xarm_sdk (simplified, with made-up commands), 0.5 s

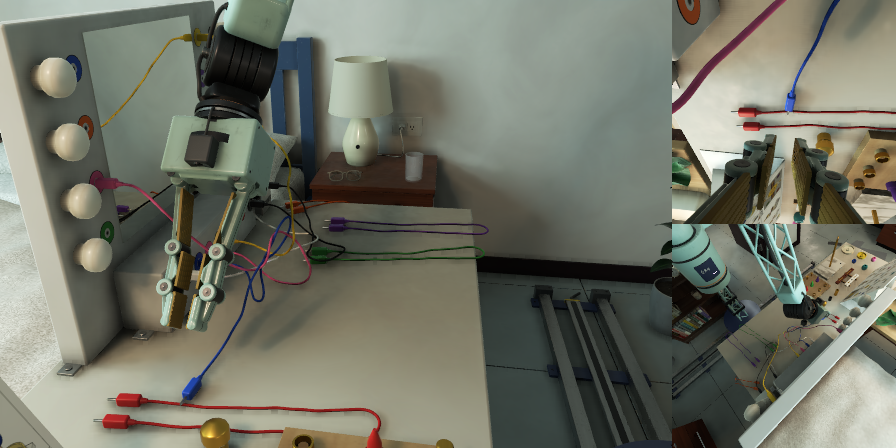R 871 333 112, 5 64 -77, -100 8 0, 21. Camera 585 869 479, 17 -90 -41, -98 -17 -2
arm.set_servo_cartesian([870.7, 333.4, 111.5, -179.9, 40.1, -94.4])
arm.set_gripper_position(102)

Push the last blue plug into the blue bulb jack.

arm.set_servo_cartesian([868.9, 335.2, 59.4, -180.0, 40.0, -95.4])
